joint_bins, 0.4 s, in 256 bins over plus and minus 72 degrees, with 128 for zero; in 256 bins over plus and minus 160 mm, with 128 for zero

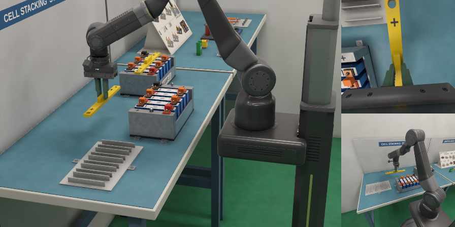R joints -20 40 77 0 62 -70, 588 125 133, 1 1 -100, 100 1 1, 13. Torso joints 484. Base. Camera -181 1769 845, 27 -87 -40, -96 -29 -3

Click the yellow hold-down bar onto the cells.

132 104 159 128 121 124 0 128 128 128 128
